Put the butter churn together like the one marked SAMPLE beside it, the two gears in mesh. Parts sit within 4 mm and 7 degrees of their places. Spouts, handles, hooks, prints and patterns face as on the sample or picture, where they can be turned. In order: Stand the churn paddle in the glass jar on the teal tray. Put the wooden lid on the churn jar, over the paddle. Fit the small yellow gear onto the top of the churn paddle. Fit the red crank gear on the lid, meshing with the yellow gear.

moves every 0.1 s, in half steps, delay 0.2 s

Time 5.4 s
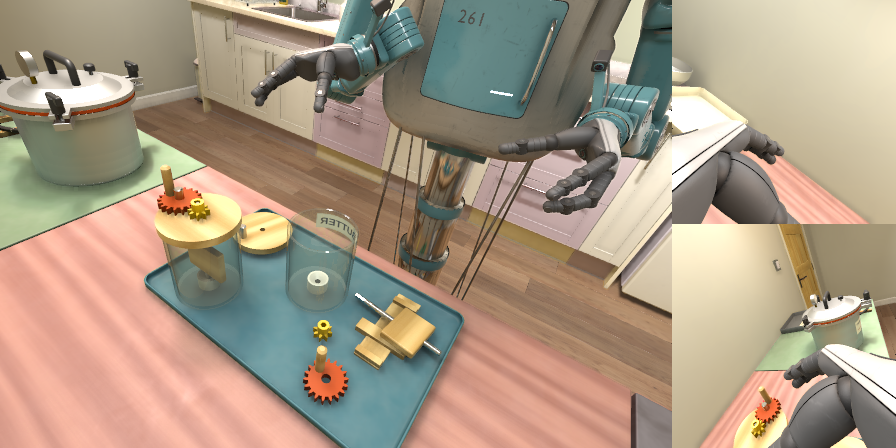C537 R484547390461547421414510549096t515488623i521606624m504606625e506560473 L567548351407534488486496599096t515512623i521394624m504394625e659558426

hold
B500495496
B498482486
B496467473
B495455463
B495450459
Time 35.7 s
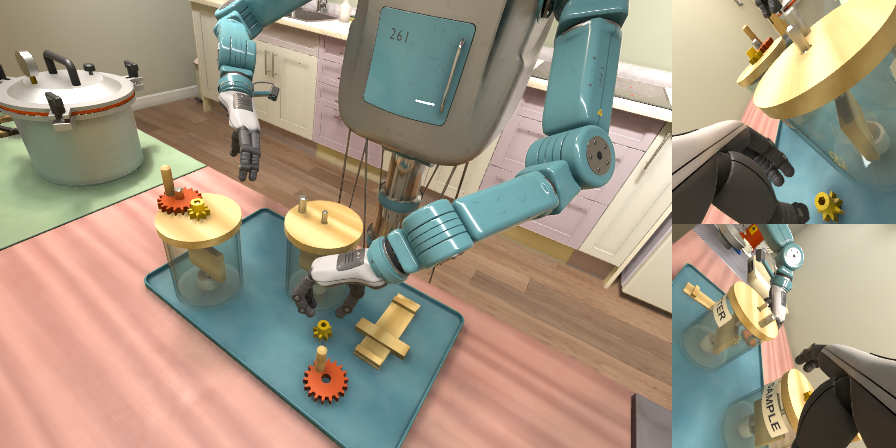C537 R460586398487595471539478411096t515465607i522629608m504630609e440539503 L507616343491600501599509493030t515476624i521430625m504430625e594555375

L500510503
hold
hold
hold
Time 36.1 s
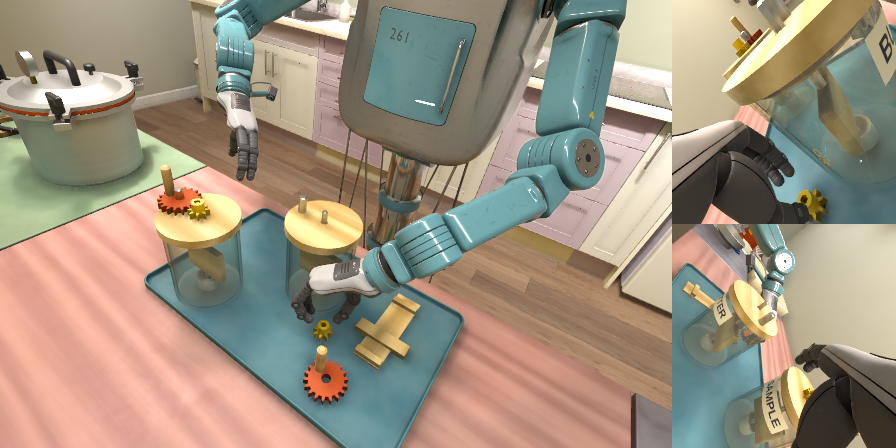C537 R460586398487595471539478410096t515465607i522629608m504630609e440539503 L507618343491600501599509492030t515476624i521430625m504430625e593555376

hold
L502512499
L502522499
L500524500
L500520500
L502518499
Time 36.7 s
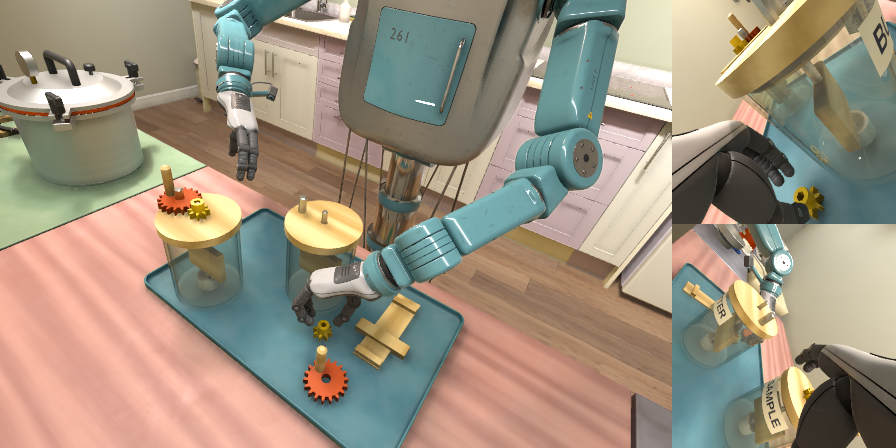C537 R460586398487595471539478410096t515465607i522629608m504630609e440539503 L507621343491600501599509492030t515476624i521430625m504430625e591556377

L500514500
L500508500
L500502500
hold
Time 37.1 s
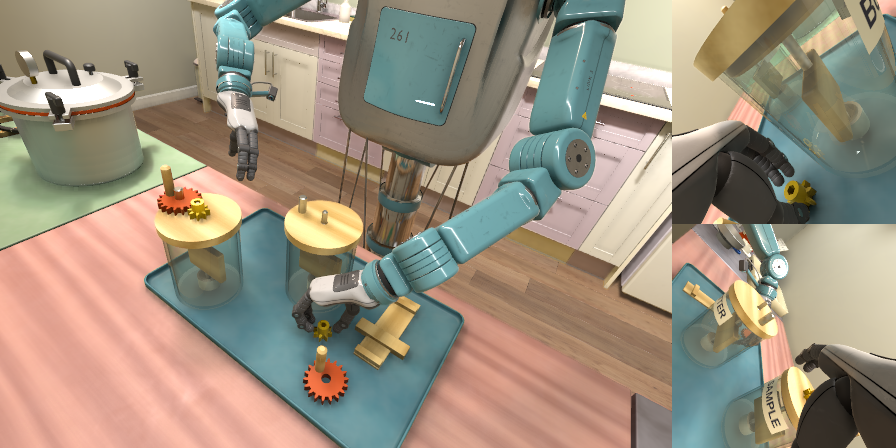C537 R460586398487595471539478410096t515465607i522629608m504630609e440539503 L507624343491600501599509492030t515476624i521430625m504430625e590556378

hold
Lt501494500i500504500m500504500
hold
Li500504500m500504500
Lt500496500i500504500m500504500
Lt500496500i500504500m500504500
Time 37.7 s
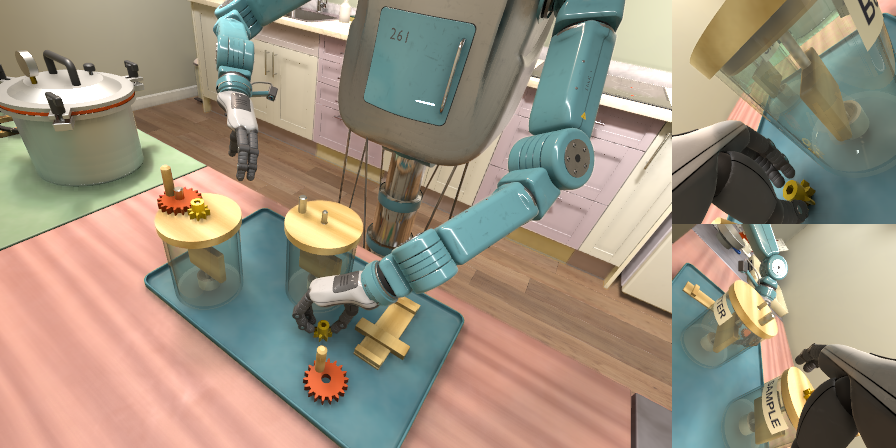C537 R460586398487595471539478410096t515465607i522629608m504630609e440539503 L507624343491600501599509492022t515471624i521434625m504433625e590556378

Lt500496500i500505500m500504500
Lt500498500i500503500m500504500
Lt500501500i500499500m500504500
Lm500505500
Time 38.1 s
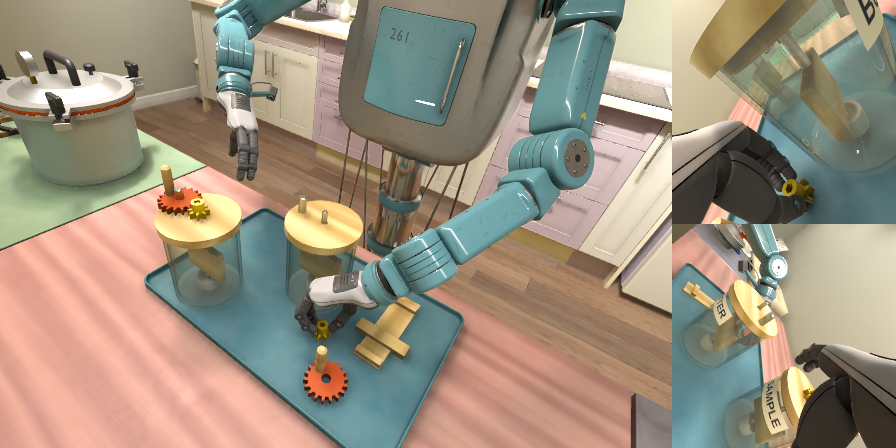C537 R460586398487595471539478410096t515465607i522629608m504630609e440539503 L507624343491600501599509492015t515468625i521437626m504438625e590556378

Lt500495499i500504499m500500499
Lt501489497i500508498m500500499
hold
L500486497500502500500t501489497m500502499
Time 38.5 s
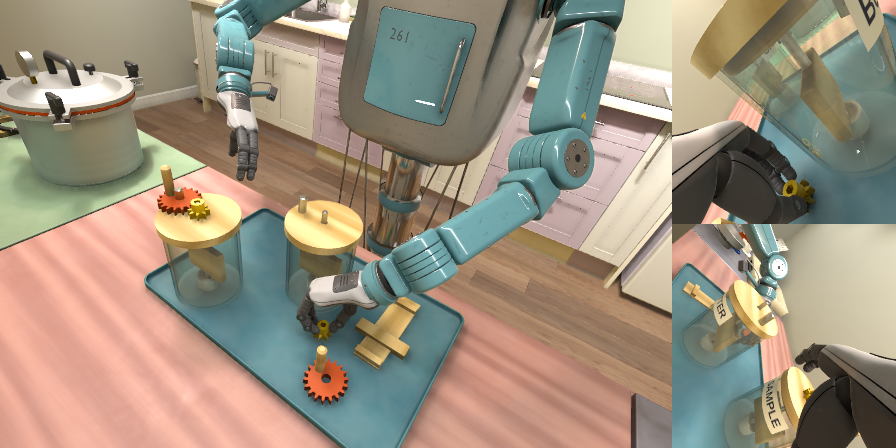C537 R460586398487595471539478410096t515465607i522629608m504630609e440539503 L507624343491600501599509492014t515468625i521438625m504440625e590556378

L501462492500506500500i499507498m500503499
L502436483500514500500
L504418476500526500500
L505412473500536500500
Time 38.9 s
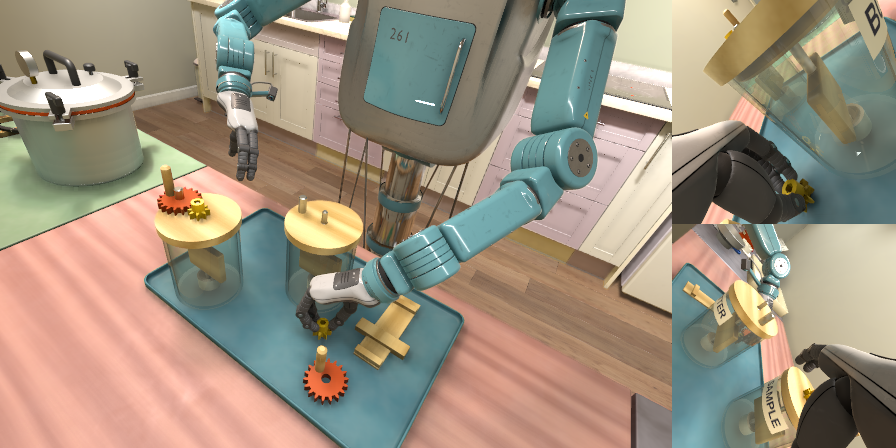C537 R460586398487595471539478410096t515465607i522629608m504630609e440539503 L508619342491600501599509489013t515467624i522438625m504440625e591554375

L505416473500538500500t501489497i499508498m501503499
L504424482500538500500t501487496i499509497
L501428494500538500500i499510497
L497432510500540500500t501486496m500504499
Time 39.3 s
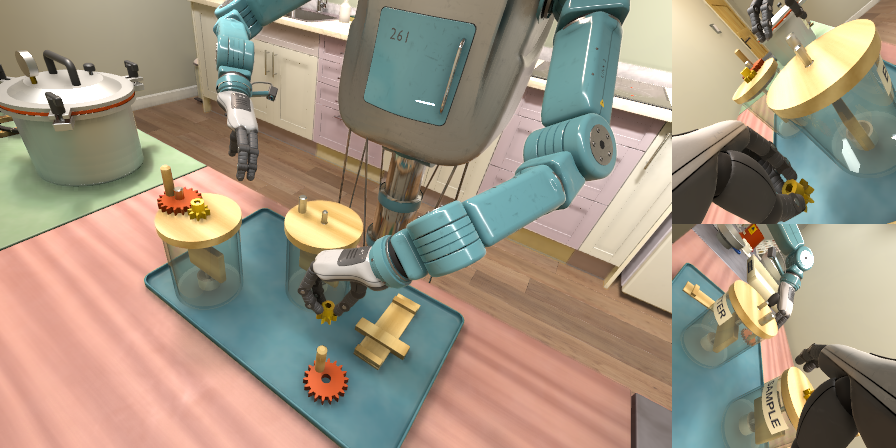C537 R460586398487595471539478410096t515465607i522629608m504630609e440539503 L509602337491600503593509466013t515467624i521438626m504440625e587545368

L496436521500540497500
L495442532500540497500
L492446542502538499500t501486495m500504498
L490452549500538500500
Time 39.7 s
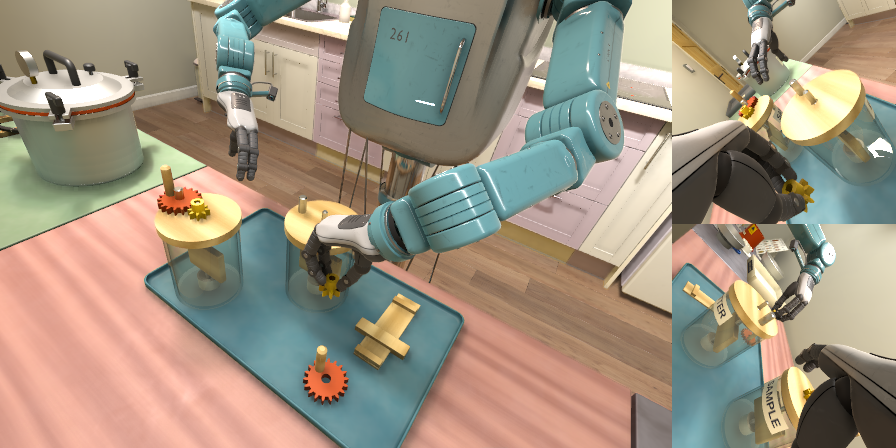C537 R460586398487595471539478410096t515465607i522629608m504630609e440539503 L508588339493600505580508440012t515466624i521438626m504440625e582538364

L489456554500540500500
L489458564502540499500
L489458570502540499500
L488464573500536500500
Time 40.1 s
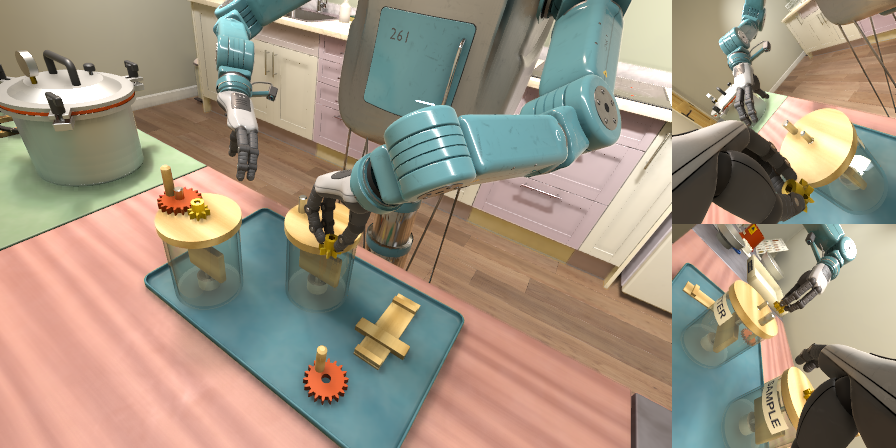C537 R460586398487595471539478410096t515465607i522629608m504630609e440539503 L506578350495600507560508420012t515466624i521438626m504440625e578535364

L487474571500528500500e487496505
L490494559502520499500e494496502
R500500500 L494514535e498500501
L497522515500504500500e501506502
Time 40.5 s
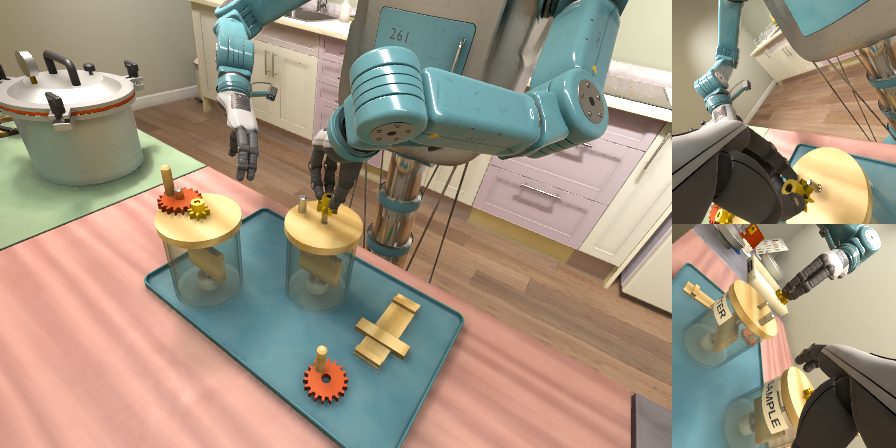C537 R460586398487595471539478410096t515465607i522629608m504630609e440538503 L504571366497600507538508408012t515466624i521438626m504440625e575534365

L499514506e501504502
hold
hold
hold
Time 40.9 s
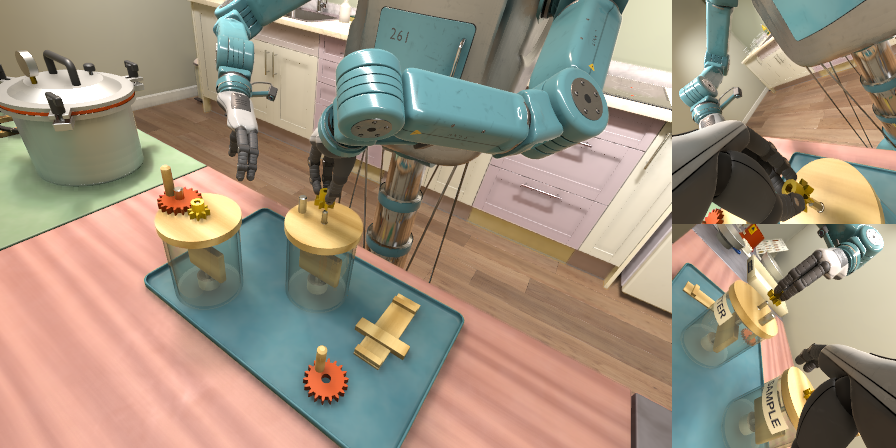C537 R460586398487595471539478410096t515465607i522629608m504630609e440538503 L503574368497600507536508407012t515466624i521438626m504440625e575535366

L501508494503506498500
L502514493506512495500
L501516494
L499516498
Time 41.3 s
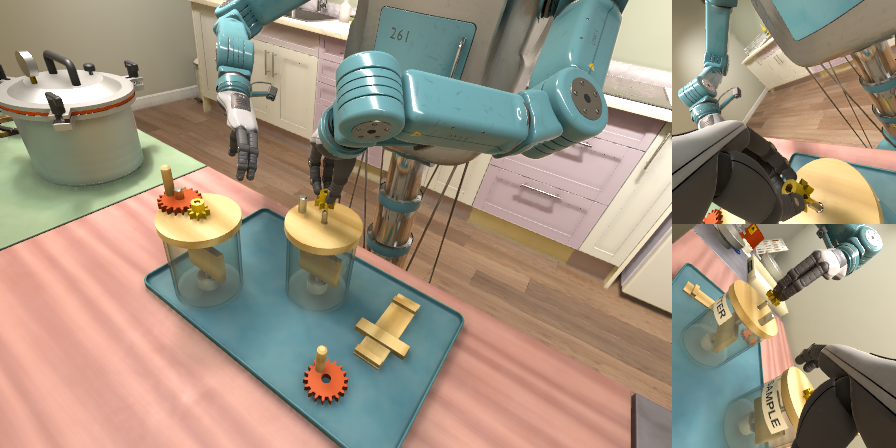C537 R460586398487595471539478410096t515465607i522629608m504630609e440538503 L504576368499600510533509406012t515466624i521438626m504440625e572534366

L500516500
L500516500
Li500511496
hold
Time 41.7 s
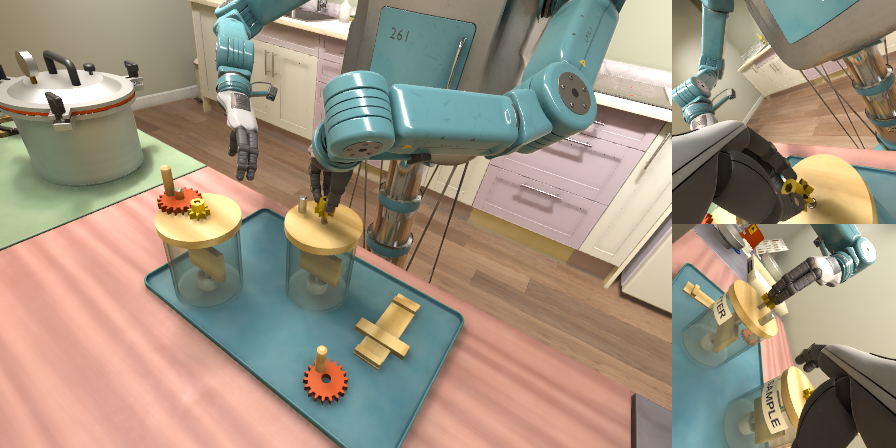C537 R460586398487595471539478410096t515465607i522629608m504630609e440538503 L504578368499599510532510406012t515466624i521438626m504440625e571534367

L502506499
hold
hold
L502514499t502480493i499514495m501505498
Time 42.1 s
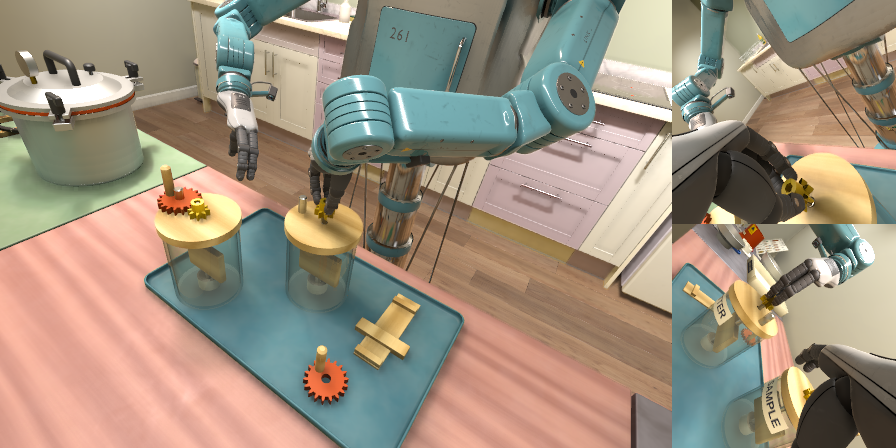C537 R460586398487595471539478410096t515465607i522629608m504630609e440539503 L503579367499599510532510406012t515466624i522439625m504441624e571534367

L503522500t502478492i499516494
L503528500m501506498
L503530500t502478492
L504530499
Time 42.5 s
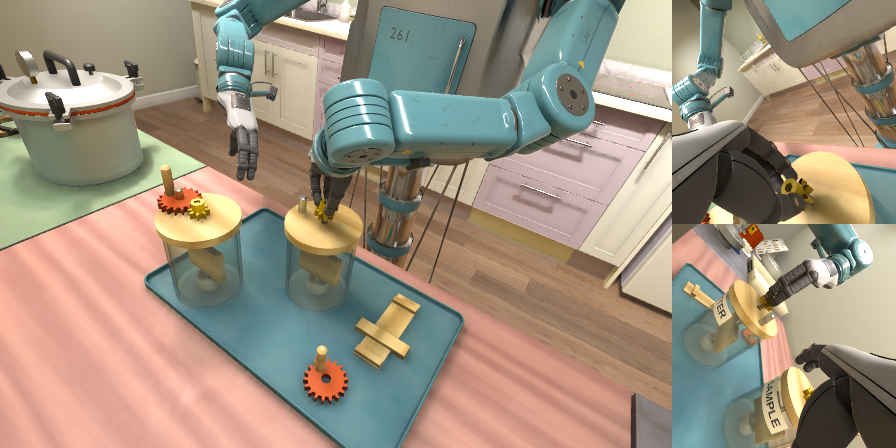C537 R460586398487595471539478410096t515465607i522629608m504630609e440538503 L504580368499599510532510406011t515466624i522439625m504441624e571535368

L504528499m500506498
L504522499t503478492
hold
hold
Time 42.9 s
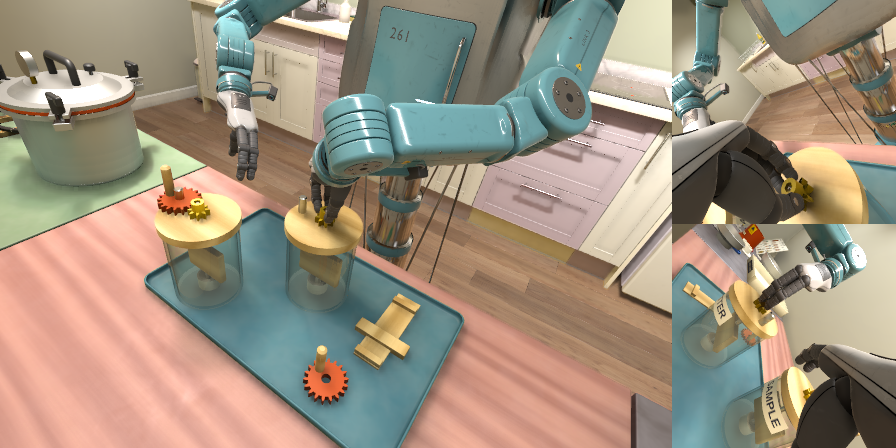C537 R460585398487595471539478410096t515465607i522629608m504630609e440538503 L504583368499599510532510406011t515466624i522439625m504440625e571536368

L503516500t503481493i498513496m500505498
L503510500t502485495i498510497m500504499
L500506500t502488497i498508498m500503499
L500500500t501491497i499507498m500502499
Lt501493498i500506498
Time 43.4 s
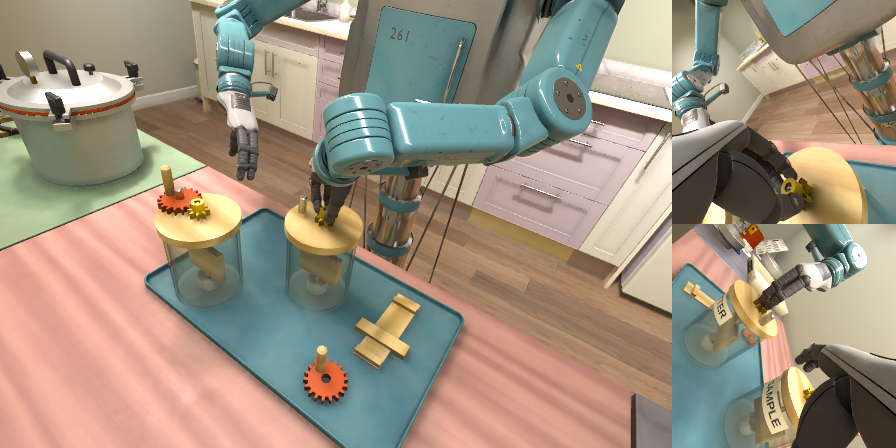C537 R460586398487595471539478410096t515465607i522629608m504630609e440539503 L504583368499599510532510406012t515466624i521438626m504440625e571536368

Lt501493498m500502499
Lt501494499i500505499m500501500
Lt501495499
Lt500495499i499504499
Lt500497499i500502499
L500500500t500500499i500500499m500500499
Lt500501500i500499500m500499500
Lt500502500i500498500m500498500
Lt500502500i500498500m500497500
Lt500503500i500497500m500497500
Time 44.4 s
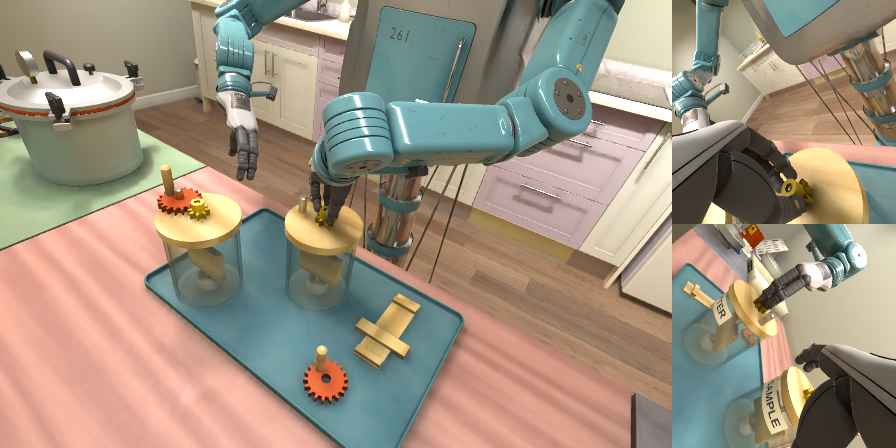C537 R460586398487595471539478410096t515465607i522629608m504630609e440538503 L504583368500599510532510406018t514469624i522436625m504437625e571536368

L500492497t500507500i500494500m500493500
L499476493
L501468482500496503500
L504474466497492505500t501502500i499499500
L506488447493486508500
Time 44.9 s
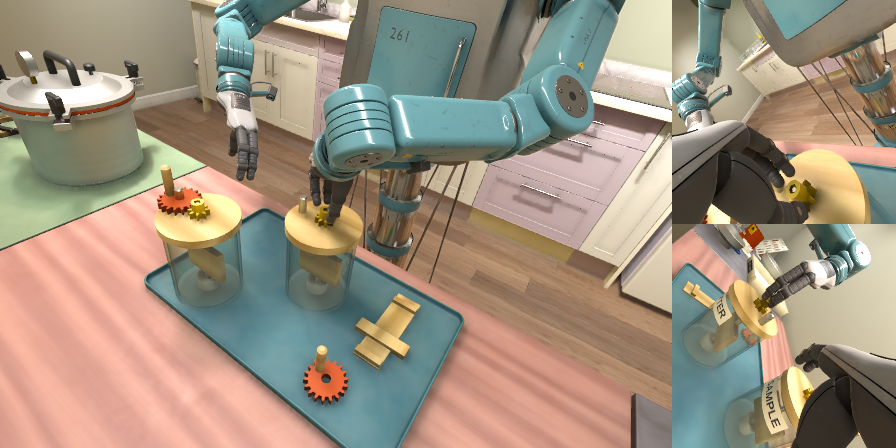C537 R460586398487595471539478410096t515465607i522629608m504630609e440538503 L504578365498600510533510406030t514476624i522430625m504431625e572534367

L507502431493480511500
L508514425490474513500
L508522425488470514500
L507528428485468514500
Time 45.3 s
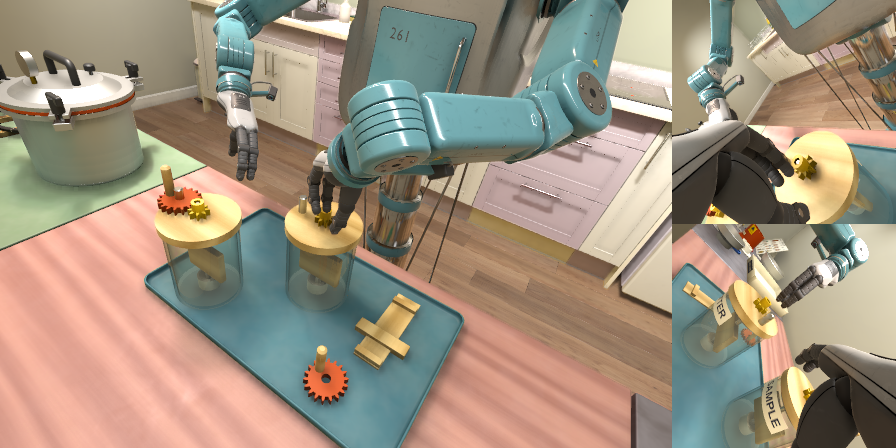C537 R460586398487595471539478410096t515465607i522629608m504630609e440538503 L505579351489599503547507412031t515476624i521430625m504431625e576533364

L507530431484468515500
L508536438483468514500
L507544444484470512500
L505552451483472511500
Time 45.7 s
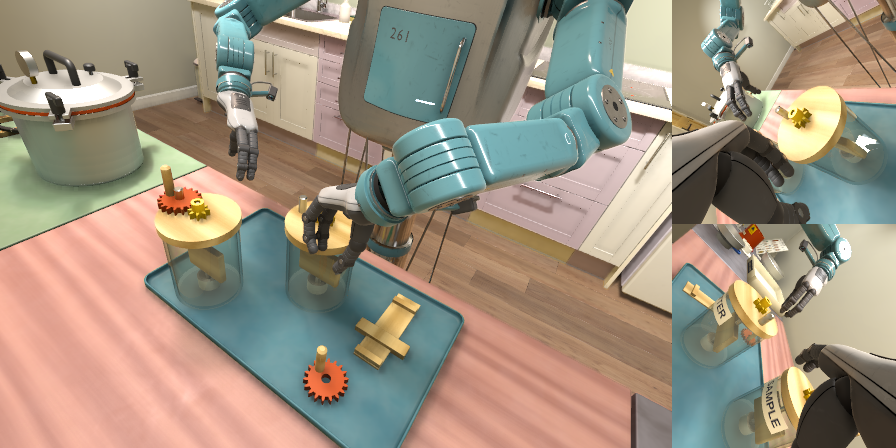C537 R460586398487595471539478410096t515465607i522629608m504630609e440538503 L506586336481597488565504424031t515476624i521430625m504431625e584536363

L502558458485472510500e526524507
L501564469485474510500e521528511
L503572478485476507500
L503570488488484504500
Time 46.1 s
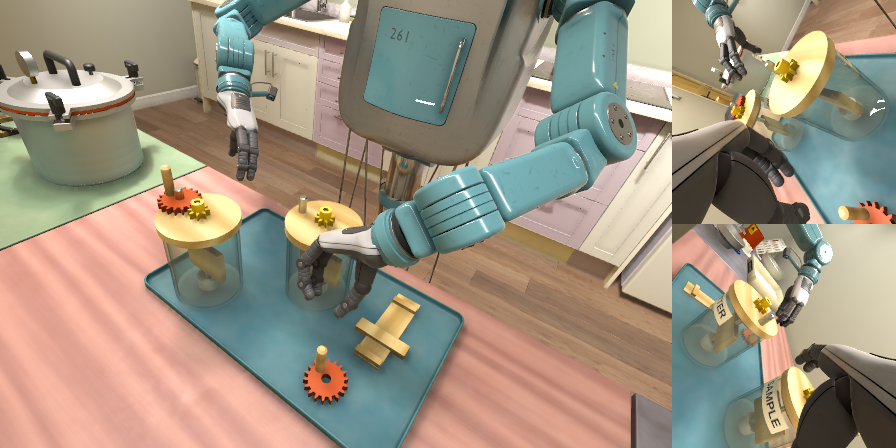C537 R460586398487595471539478410096t515465607i522629608m504630609e440539503 L507598327478594474579501438031t515476624i521430625m504431625e589542365

L501558494494490502500
L499538498
hold
L500504500
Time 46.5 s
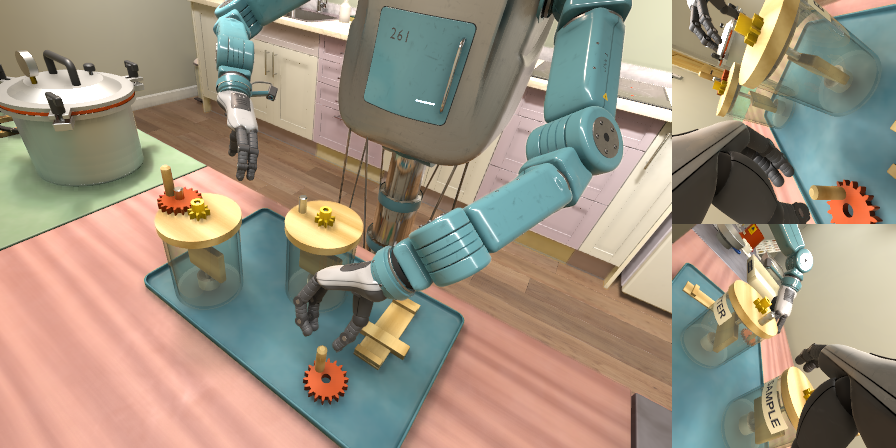C537 R460586398487595471539478410096t515465607i522629608m504630609e440539503 L507609326479593469582500443031t515476624i521430625m504431625e588546369

hold
hold
L500514500
L500530500t500496500i500503500m501501500
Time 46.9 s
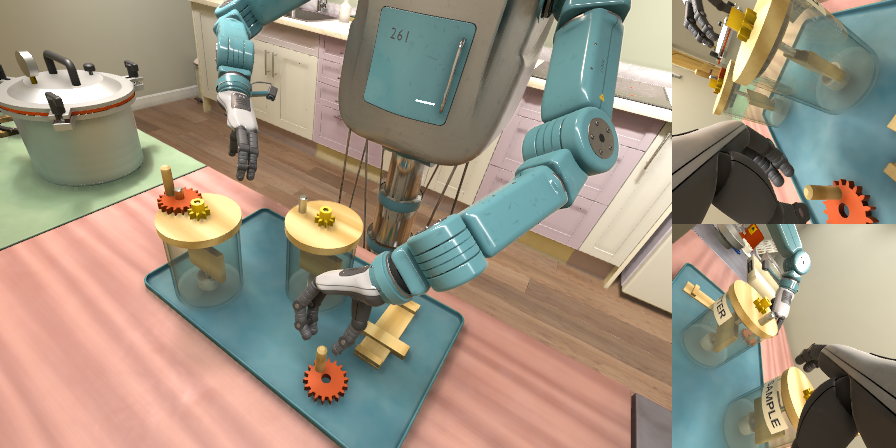C537 R460586398487595471539478410096t515465607i522629608m504630609e440539503 L507609326479593469582500443031t515476624i521430625m504431625e588546369

L500534500t500499500i500502500
L500528500t500496499i500502499
L502522499t500501500i501500500
L500516500i500499500
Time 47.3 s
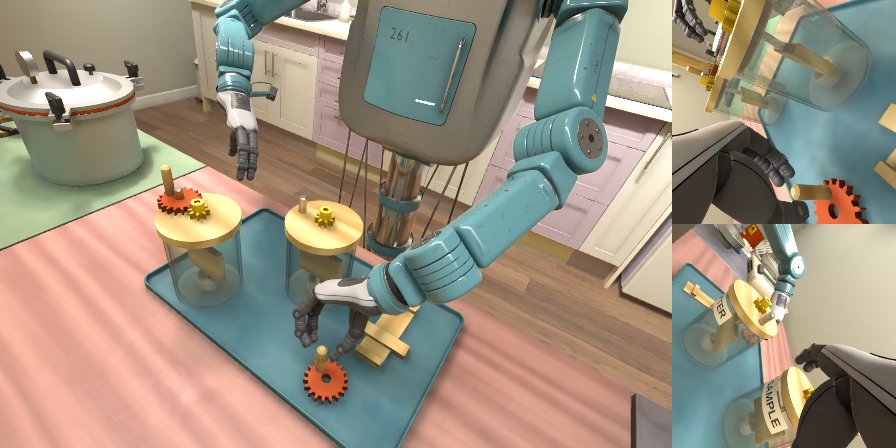C537 R460586398487595471539478410096t515465607i522629608m504630609e440539503 L507616326479593469582500443026t515473624i521432625m505431625e584547370

L500510500
hold
hold
hold
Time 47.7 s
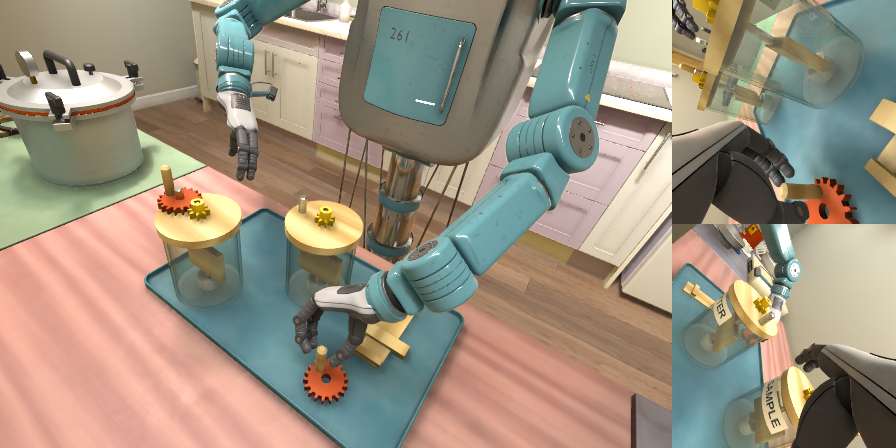C537 R460586398487595471539478410096t515465607i522629608m504630609e440539503 L507617326479593469582500443028t515475624i521431625m505431625e582547371

Lt500496500i500504500m500504500
hold
Lt500496500i500504500m500504500
Lt500496500i500504500m500504500
Li500504500m500504500
Lt500497500i500504500m500504500
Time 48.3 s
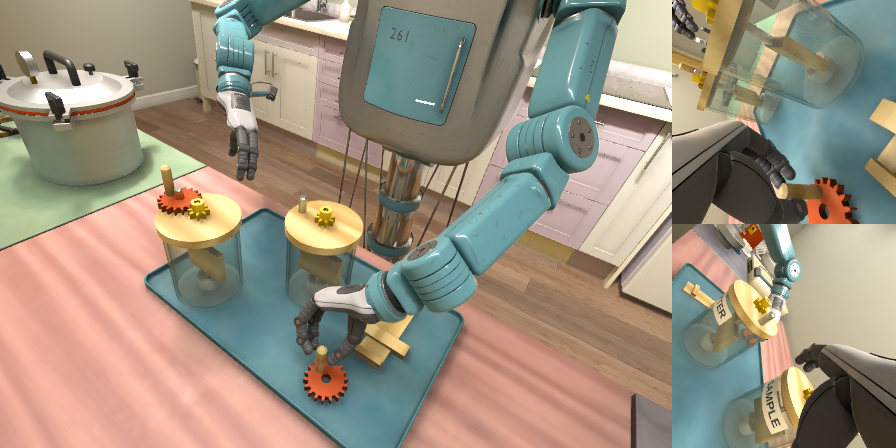C537 R460586398487595471539478410096t515465607i522629608m504630609e440539503 L507617326479593469582500443019t515470624i521436625m505436625e582547371

Lt500496500i500505500m500504500
Li500505500m500504500
Lt500496500i500505500m500504500
Lt500501500i500499500m500504500
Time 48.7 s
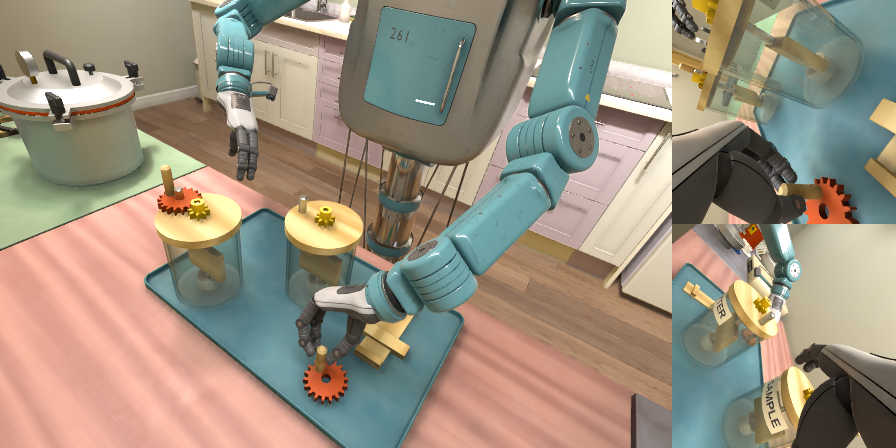C537 R460586398487595471539478410096t515465607i522629608m504630609e440539503 L507617326479593469582500443012t516467624i521440625m505441625e582547371

Lt500498499i500502499m499500500
Lt500494498i500504498m500500499
Lt500490497i500506498m500501499
Lt500492498
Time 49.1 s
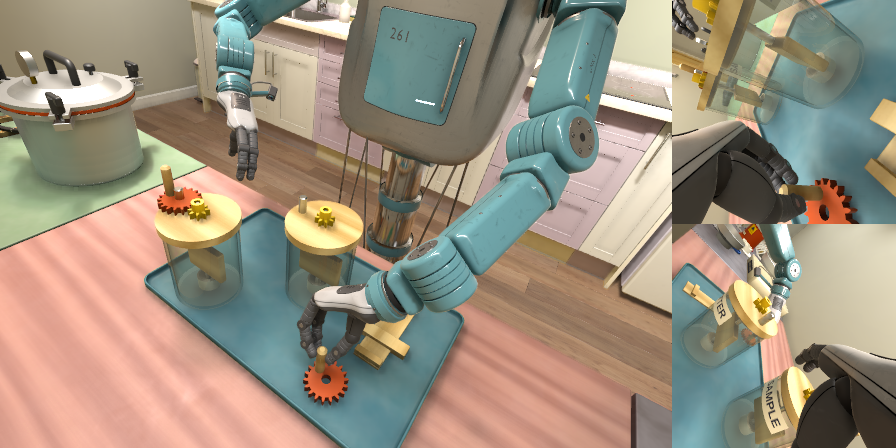C537 R460586398487595471539478410096t515465607i522629608m504630609e440539503 L507617326479593469582500443010t515467624i521442625m504442625e582547371

L500486500
L500462500500498500500t501493498
L500436500500494500500m500503499
L501414502500490500500
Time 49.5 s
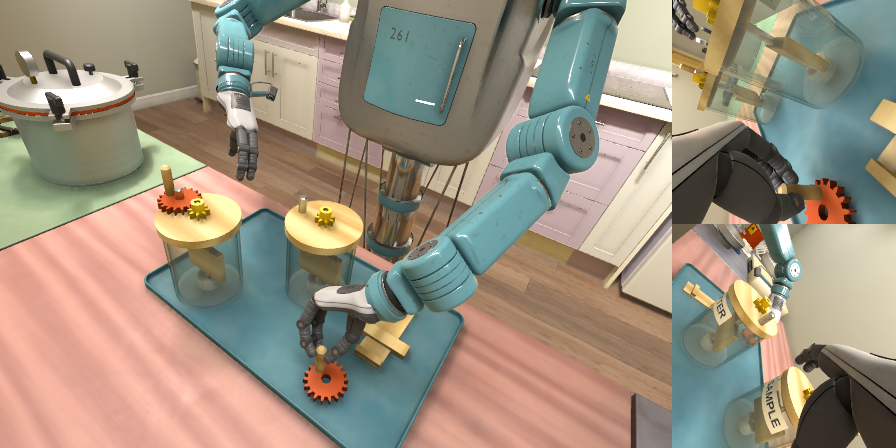C537 R460586398487595471539478410096t515465607i522629608m504630609e440539503 L507615326479593469583500443009t515466624i521442625m504442625e585547370

L499404508500486500500t501492498
L495404514500484500500t501491498i499506499
L490410523501482502500t501490497i499507498
L486416534501482502500m500503498
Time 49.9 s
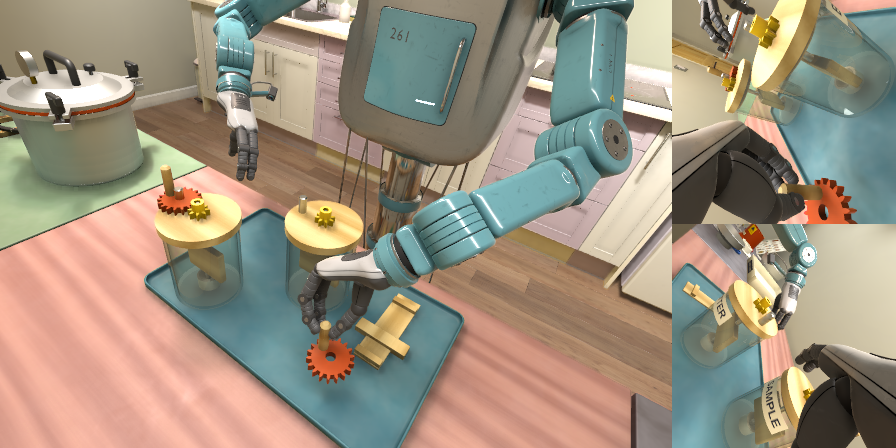C537 R460586398487595471539478410096t515465607i522629608m504630609e440539503 L507595327482592466588499452008t515466624i521442625m504442625e595545366

L483424549500480500500e515488490
L477432558500480500500
L473440569501478502500
L470448579503476500500
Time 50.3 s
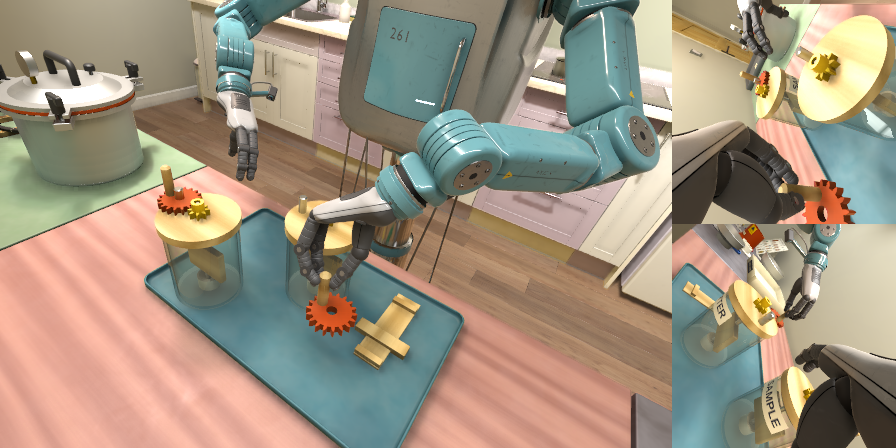C537 R460586398487595471539478410096t515465607i522629608m504630609e440538503 L504579336486592464593500464008t515466624i521443625m504443625e598543365

L468454589502476499500
L464454594500476500500
L464456597501478502500
L465460598501480502500
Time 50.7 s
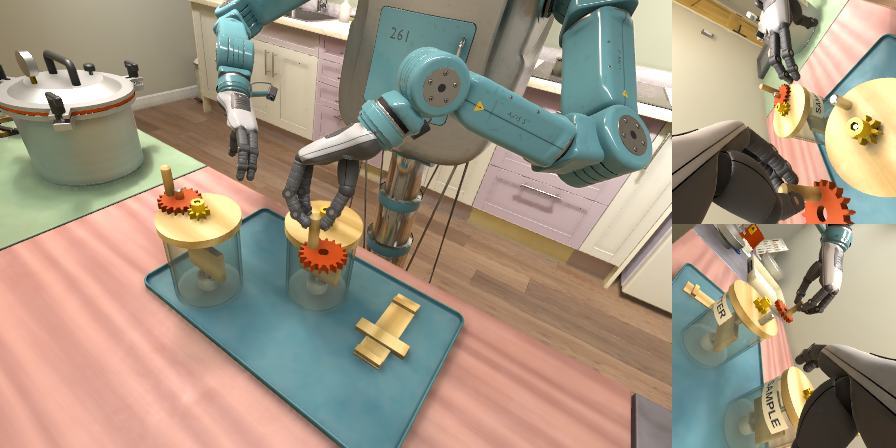C537 R460586398487595471539478410096t515465607i522629608m504630609e440538503 L497569354493592462598500481008t515466624i521443625m504443625e592545367

L468470592502484499500
L470484579502488499500
L479504557500492500500
L489520531
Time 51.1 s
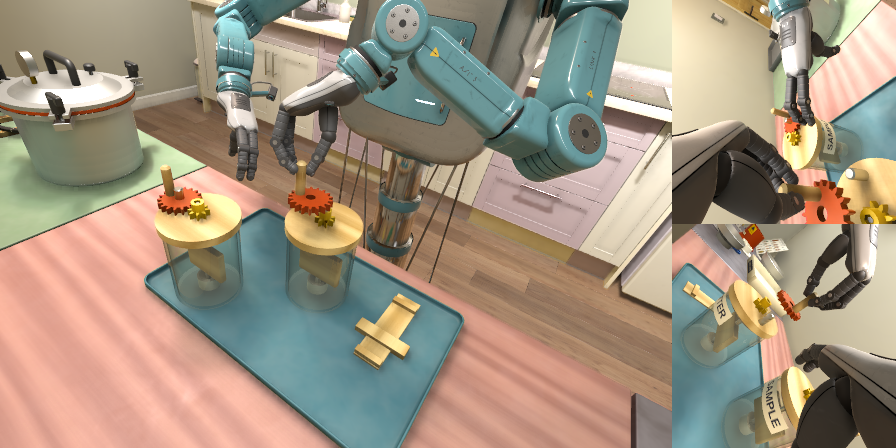C537 R460586398487595471539478410096t515465607i522629608m504630609e440538503 L491562371497593462600500492008t515466624i521443625m504443625e579546372

L495522514
L498514504
hold
hold
